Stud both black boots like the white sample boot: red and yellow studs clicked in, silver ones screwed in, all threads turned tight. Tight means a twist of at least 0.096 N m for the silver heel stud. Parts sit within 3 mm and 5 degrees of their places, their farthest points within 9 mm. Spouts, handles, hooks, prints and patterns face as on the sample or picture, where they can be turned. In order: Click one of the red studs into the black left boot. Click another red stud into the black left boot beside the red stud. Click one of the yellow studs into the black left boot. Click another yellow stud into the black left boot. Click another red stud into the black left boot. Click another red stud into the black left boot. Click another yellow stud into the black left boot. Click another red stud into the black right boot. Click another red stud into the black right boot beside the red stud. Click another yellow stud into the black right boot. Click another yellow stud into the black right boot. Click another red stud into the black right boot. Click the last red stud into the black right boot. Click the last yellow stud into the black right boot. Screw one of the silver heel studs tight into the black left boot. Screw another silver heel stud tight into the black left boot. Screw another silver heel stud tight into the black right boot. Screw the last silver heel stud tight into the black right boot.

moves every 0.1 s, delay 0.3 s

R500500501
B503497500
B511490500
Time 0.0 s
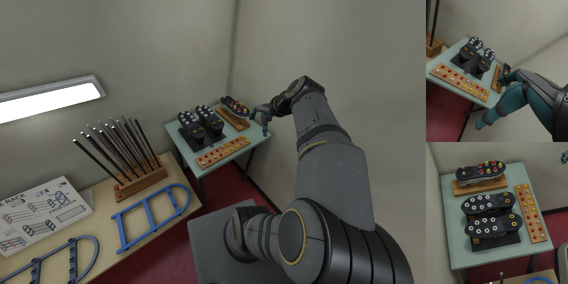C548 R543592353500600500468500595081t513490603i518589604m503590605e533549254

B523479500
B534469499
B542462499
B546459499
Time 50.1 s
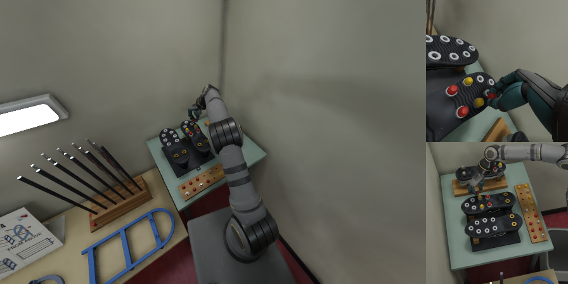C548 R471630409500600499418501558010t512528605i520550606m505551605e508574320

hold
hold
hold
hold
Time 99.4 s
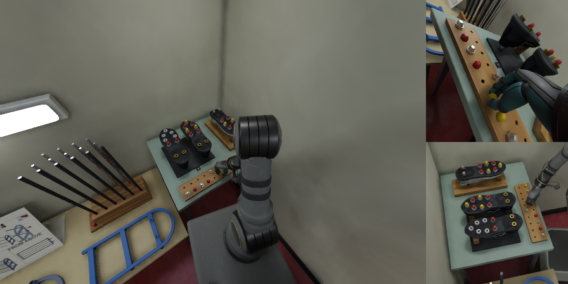C548 R511670345500600500414500550011t513527604i520549606m506551605e523554301

R498463502
R494451504500499500500
R487444509500498500500
R479443514500497500500
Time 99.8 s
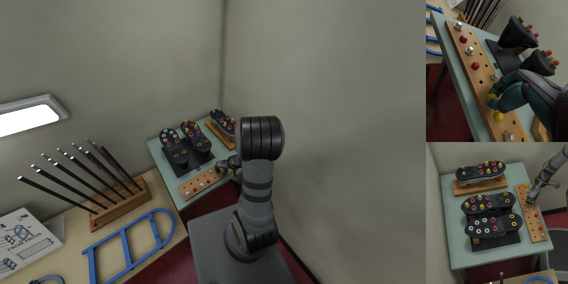C548 R511666345500600500414500550011t513526604i521549605m506551605e524551295

R469448521t501510497
R461454526500497500500t501508498i499496499
R455462530
R451468532500497501500
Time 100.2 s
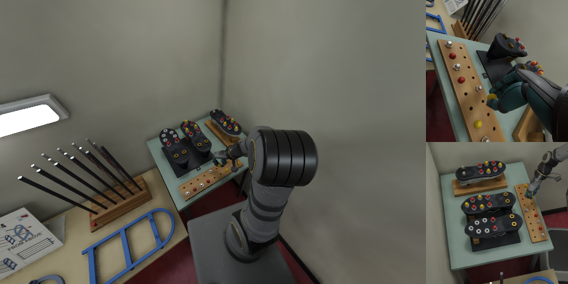C548 R506647349500600500412500548011t513526604i521549605m506550605e528547281

R449475534
R447480535500498501500t502509497i498495498m499495498
R445487536500498501500t502511497i498494498
R444492536500497500500
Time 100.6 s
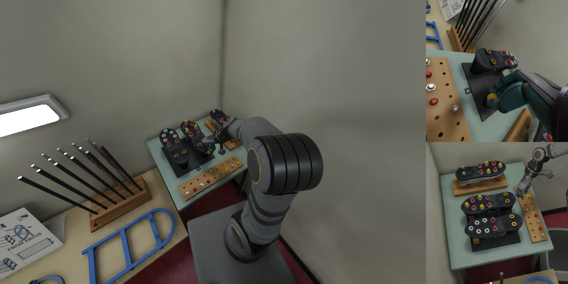C548 R490634359501600500411500545011t513526604i521549606m506551605e525548284

R444497537
R444499537500497501500
R445501536
R449503535501498501500
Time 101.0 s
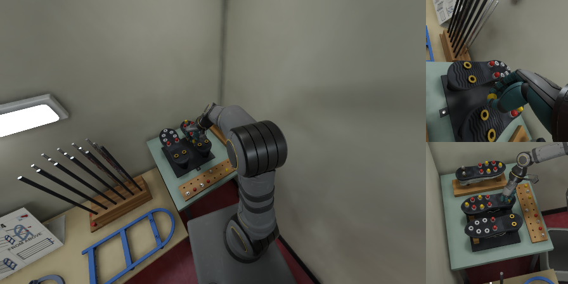C548 R471629371501600500410501543010t513527604i520549606m505550605e515552295

R460511527
R474518519501499501500
R488516509
R496509504t500509497i499495498
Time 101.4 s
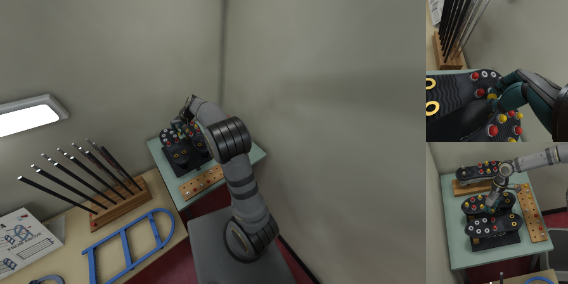C548 R452629383501600499408501540010t514527604i520549606m505550605e505562307

Rt500507498m500497498
hold
Ri499496499
hold
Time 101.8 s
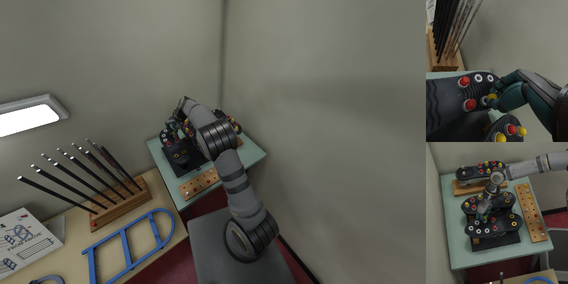C548 R447634386500600500408500539010t513527604i520549605m505550605e503566310

hold
R502499500
hold
R502499500
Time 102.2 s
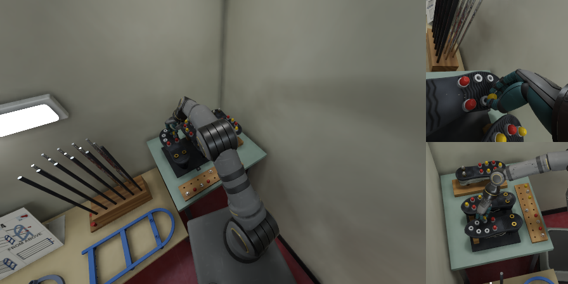C548 R447634386500600500408500540011t513527604i520549606m505550605e503566310

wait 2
R501504500
R501508500
R501511500
R500509500
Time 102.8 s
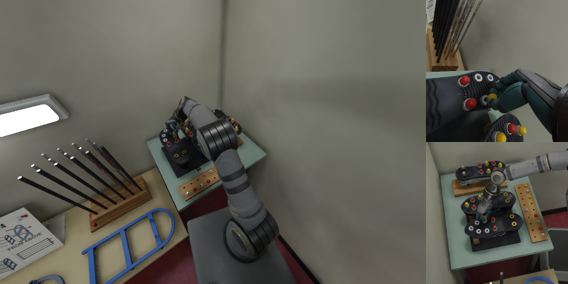C548 R447634386500600500408500540011t513527604i520549606m505550605e503565310

R500506500
hold
hold
hold
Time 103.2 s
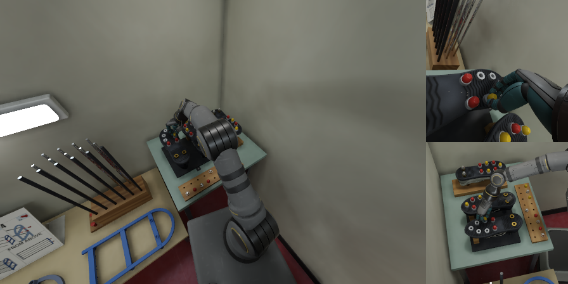C548 R447637386500600500408500540011t513527604i520549606m505550605e503566311

Rt499505499i499496499m500498500
R501499500500499500500t500502500i500499500m500499500
Rt500499500i500501500m500501500
R501499501500500500500t501499500i500501500
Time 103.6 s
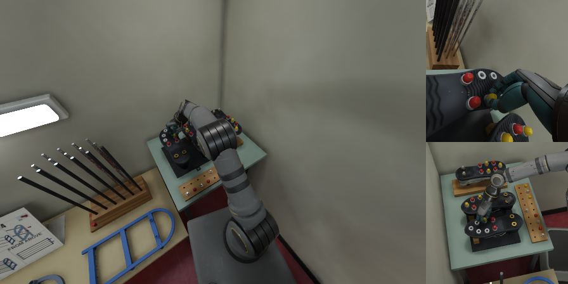C548 R447638386500600500408500540011t513527604i520549606m505551605e503566311

R501497501t500498500i500502500m500502500
R501494501t500497500i500502500m500502500
R501491501t500496500i500504500m500504500
R501490500t500503500i500495499m501497500
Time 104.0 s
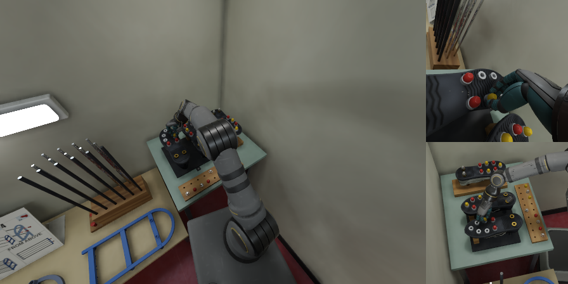C548 R447638386500600500408500539014t513525604i520551606m505552605e503566311

Rt500506500i500493499m501495500
Rt500506500m500495500
R501500500t500505500i500494500m500495500e496502499
R501501501t500505500i500495500m500495500e496502499
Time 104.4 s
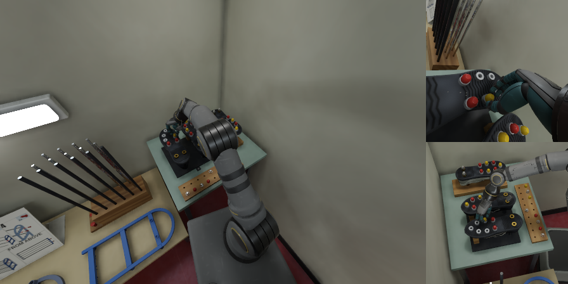C548 R447635386500600500408500539016t513524604i520551606m505553605e503565310

R500502501i500495500m500495500
R500502500t500505500m500499500
R501505500
R501509500t500507498i498496499m499496498
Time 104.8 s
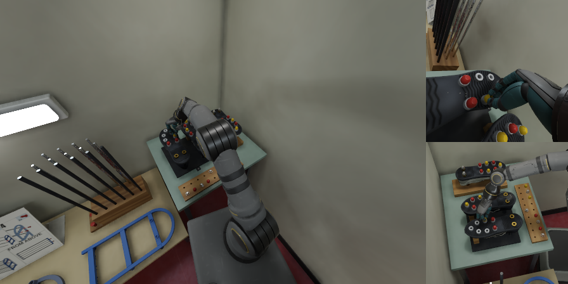C548 R447635386500600500408500539002t513531605i520544606m506547606e502566310

R501512500
R501515500m500495498
R502516501499500499500t501506498
R502517500
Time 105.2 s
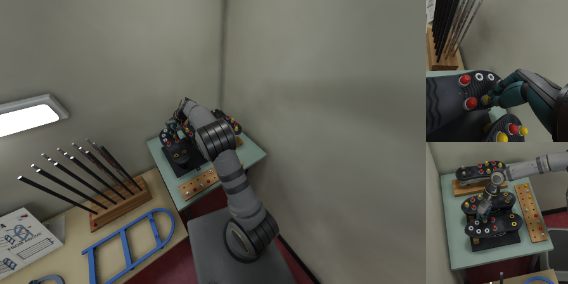C548 R447635387499600501408499539000t512533605i520542605m505547606e502566310

hold
hold
R502508500t501506498
R502499500t501502499i500501500m500499500
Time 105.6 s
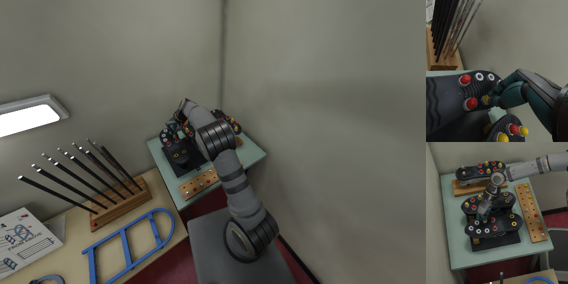C548 R447636387499600501408498540000t512532605i520542606m505547605e502566311

R505488498t500495500i501509501m500505500
R511480495499501499500t500498500i500505500m500500499
R526478488500503500500t500493501i500510500m500505500
R541485480500505500500t500490500i500511499m500508500
R553493474500506500500
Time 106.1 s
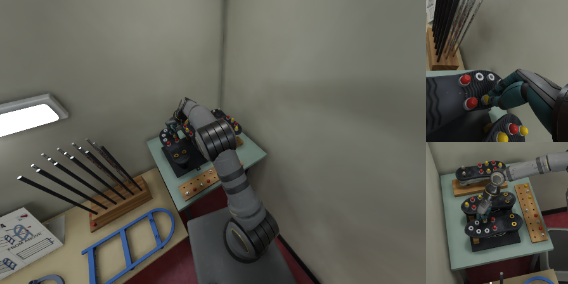C548 R448634386500600500408500539004t513531604i520546606m506549605e503564308

R558497471500506500500
R559500471500506500500
R559501471499506500500m500501500
R559504471499506499500
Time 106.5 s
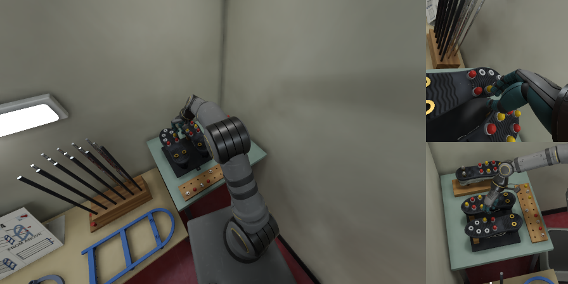C548 R462629379500600500411499545022t512522604i520557605m506557605e512555299

R559507471499506499500
R559513471499506499500
R558518472499506500500
R556524473499507500500
